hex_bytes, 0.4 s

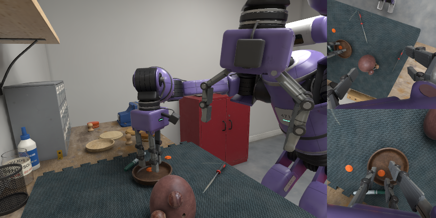R -47 273 543, 0 100 0, -62 0 -78, 31. L 136 112 320, -8 99 11, 81 13 -58, 128. Camera 327, -1 20 98, 100 5 0

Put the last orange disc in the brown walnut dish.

6E84EB71F800800800BB77FF802800800800800004
